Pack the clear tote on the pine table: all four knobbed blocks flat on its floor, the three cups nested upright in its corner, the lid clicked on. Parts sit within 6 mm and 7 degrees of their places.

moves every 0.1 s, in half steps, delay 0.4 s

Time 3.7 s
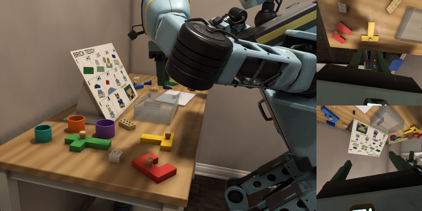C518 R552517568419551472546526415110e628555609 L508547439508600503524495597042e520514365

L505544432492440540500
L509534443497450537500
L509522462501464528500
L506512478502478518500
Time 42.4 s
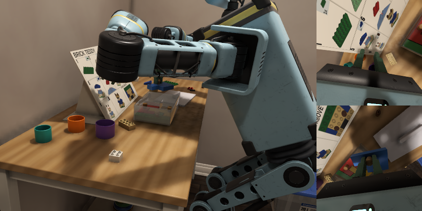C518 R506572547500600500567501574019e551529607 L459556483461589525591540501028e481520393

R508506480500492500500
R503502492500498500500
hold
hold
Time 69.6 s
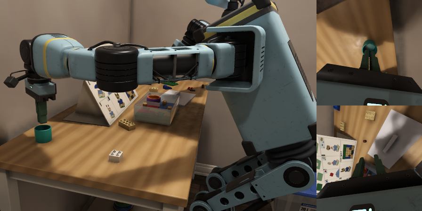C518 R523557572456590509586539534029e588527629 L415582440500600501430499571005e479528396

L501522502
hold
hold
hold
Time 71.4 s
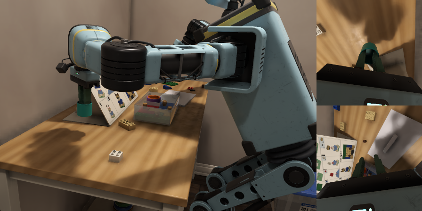C518 R523557572456590509586539534029e588527629 L448573458499600500433499575021e484525389

L586492598499508498500
L575494604500508500500
L566500608502506499500
L558504614502506499500e477496627
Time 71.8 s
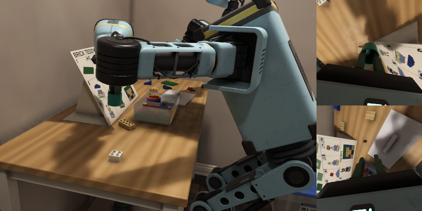C518 R523557572456590509586539534029e588527629 L470568473499600500437500577021e479523397

L549510618500506500500e488498635
L543512619500506500500e499500630
L540514618502506499500
L536512609502506499500
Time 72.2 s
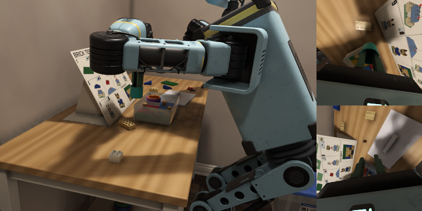C518 R523557572456590509586538534029e588527629 L485567492499600499441500581021e470522421

L532516593
L523516569
L512516543
L505510520
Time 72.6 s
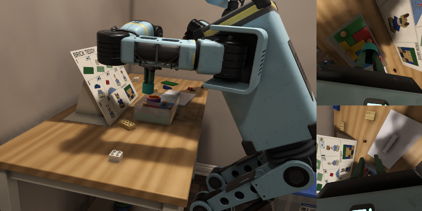C518 R523557572456590509586538534029e588527629 L497569521499600499445500583021e469522450

hold
L498500501
hold
L500502500
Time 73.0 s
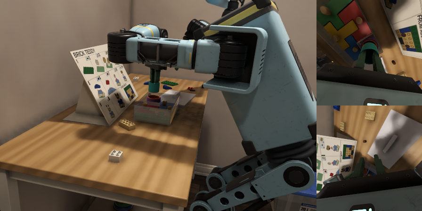C518 R523557572456590509586539534029e588527629 L502572536500600499446501584021e474524466

L500510496
L501520493
L500522496501502502500
L499518498
hold
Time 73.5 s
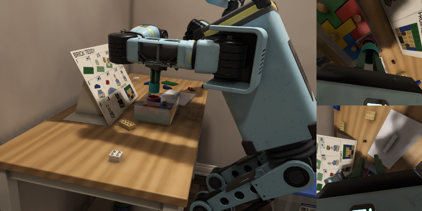C518 R523557572456590509586539534029e588527629 L502573538500600499446500584021e474524466

L500502500
hold
hold
hold
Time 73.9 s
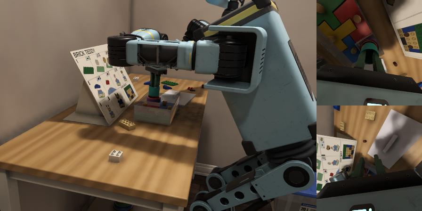C518 R523557572456590509586539534029e588527629 L502577537499600500447500585021e474526465

L501502502
L503504501498500501500
L502508499
L500510500
L499510498
L500510500
L500510500
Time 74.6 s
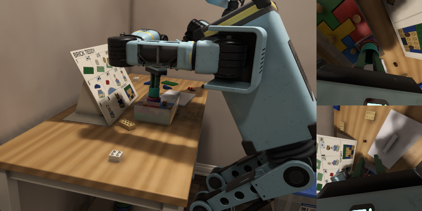C518 R523557572456590509586539534029e588527629 L503578537499600499447500585021e474527466

L500510500
L500510500
L500510500
L500510500
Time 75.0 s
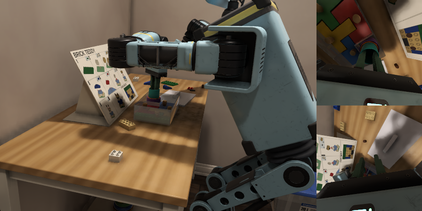C518 R523557572456590509586539534029e588527629 L503580537499600499447500585021e474528466

L500510500
L500510500
L500510500
L500510500
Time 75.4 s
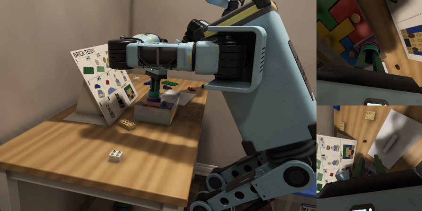C518 R523557572456590509586539534029e588527629 L503582537499600499447500585021e474529466

L500510500
L500510500
L500510500
L500512500
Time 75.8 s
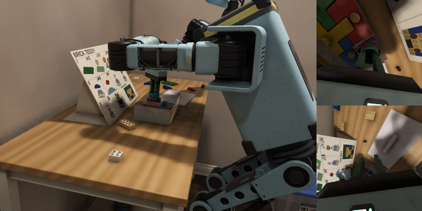C518 R523557572456590509586539534029e588527629 L503585537499600499447500585021e474530466

L500512500
L500510500
L500506500
L500504500
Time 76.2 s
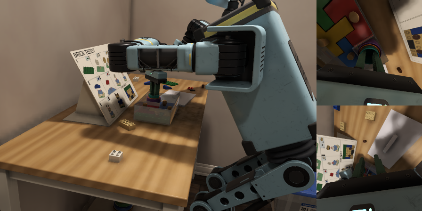C518 R523557572456590509586539534029e588527629 L503587537499600499447500585021e474532466

hold
L500500500
hold
hold
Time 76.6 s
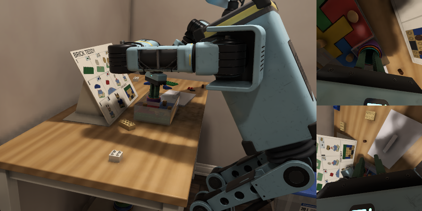C518 R523557572456590509586539534029e588527629 L503589537499600499447500585021e474533466

hold
hold
hold
L500500500500500500490
L500500500500500500490
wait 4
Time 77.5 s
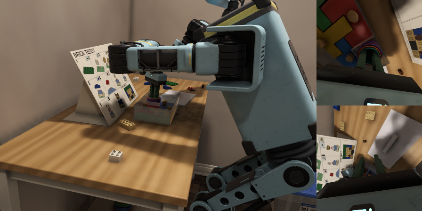C518 R523557572456590509586539534029e588527629 L503589537499600499447500585012e474533466

R498482519500504500500 L500476500
R493464541500508500500 L501450502500502500500
R489442563501516502500 L509434513499518503500
R488430580501522502500 L518434527498536505500
R488428580501520502500 L524456540495556509500
R490438570501516502500 L528482544496572511533
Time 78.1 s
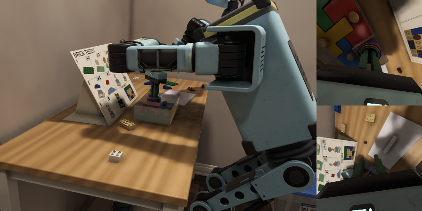C518 R522554575457590510587539532029e589526629 L503585537499600499447500585011e474532466

R492454553501510502500 L527498542498578514500
R494468534501506502500 L524502540501578515500
R497484517 L524504540504578513500
R498494505 L524504540506578513500
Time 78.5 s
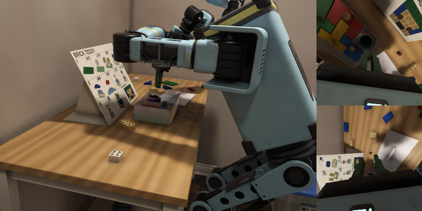C518 R520541590457589515589539521029e595520631 L506574542494600498470500596011e477524473

L524504540506578513500
L525504541508578512500
L526506540512578510500
L528506540512578507500e500500500
